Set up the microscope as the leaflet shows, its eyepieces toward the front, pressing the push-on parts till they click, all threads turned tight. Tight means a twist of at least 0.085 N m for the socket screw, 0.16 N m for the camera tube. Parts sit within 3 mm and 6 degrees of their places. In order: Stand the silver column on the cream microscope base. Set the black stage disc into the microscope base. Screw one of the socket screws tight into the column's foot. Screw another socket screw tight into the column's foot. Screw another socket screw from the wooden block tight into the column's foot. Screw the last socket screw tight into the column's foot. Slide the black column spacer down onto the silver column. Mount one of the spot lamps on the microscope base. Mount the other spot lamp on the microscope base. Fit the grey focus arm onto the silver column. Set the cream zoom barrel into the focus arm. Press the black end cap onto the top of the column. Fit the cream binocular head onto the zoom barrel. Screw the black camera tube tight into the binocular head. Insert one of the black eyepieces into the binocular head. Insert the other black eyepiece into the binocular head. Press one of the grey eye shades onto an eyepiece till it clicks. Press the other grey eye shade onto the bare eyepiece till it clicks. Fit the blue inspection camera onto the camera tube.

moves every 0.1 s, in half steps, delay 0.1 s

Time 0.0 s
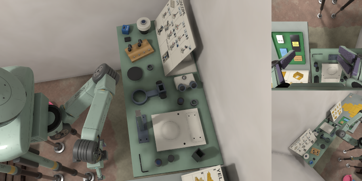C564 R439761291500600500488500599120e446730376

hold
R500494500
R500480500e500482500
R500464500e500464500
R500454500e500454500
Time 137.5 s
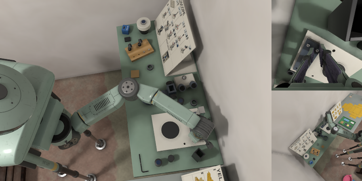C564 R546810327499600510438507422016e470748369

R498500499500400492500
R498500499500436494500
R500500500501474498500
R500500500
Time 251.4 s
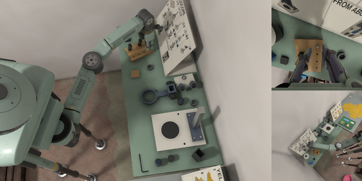C564 R490806469500600500545500411034e424750408

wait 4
R502508501
R502520501
R502530501
R500532500
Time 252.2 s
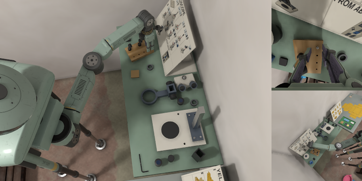C564 R491810469500600500545500411034e424752408

R500524500
R500516500
R502508501
hold
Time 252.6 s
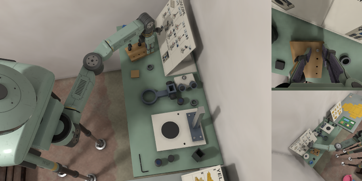C564 R491813469500600500545500411034e424754408

hold
R501502498500500500473
hold
hold
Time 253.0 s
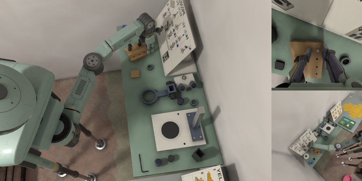C564 R491813469500600500545500411027e424754408

hold
hold
hold
hold
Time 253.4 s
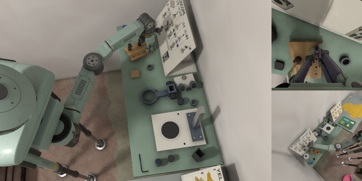C564 R491813469500600500545500411007e424754408

hold
R500500500500500500497
hold
hold
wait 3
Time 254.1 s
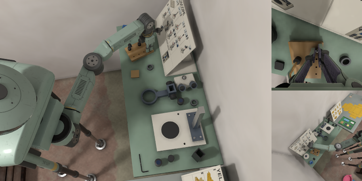C564 R491813469500600500545500411007e424754408

hold
hold
R500500500
hold
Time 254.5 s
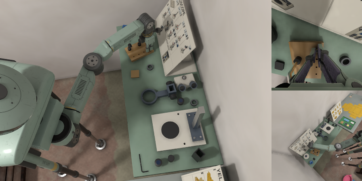C564 R491813469500600500545500411005e424754408

hold
R500488500
R500476500
R501458498500498500500
